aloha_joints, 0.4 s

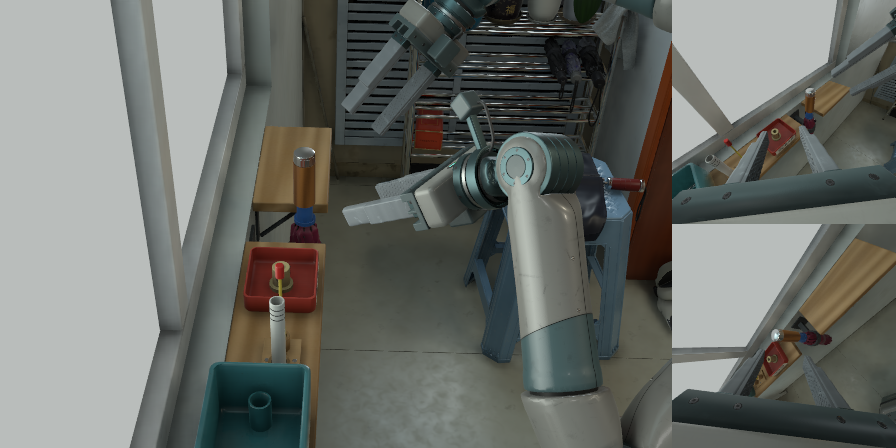R joints 92 40 -79 125 -119 72 140, 634 -67 183, 60 37 -71, -53 -47 -70, 70. L joints 49 37 -23 133 -125 91 26, 617 159 187, 68 -47 -57, -57 -82 0, 56. Torso joints 698. Camera 598 1040 831, 6 -79 -61, -100 -8 2
[0.852, 0.651, -0.409, 2.330, -2.173, 1.586, 0.454, 0.44, 1.601, 0.704, -1.376, 2.185, -2.069, 1.265, 2.437, 0.55, 0.698]

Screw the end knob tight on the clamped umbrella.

done
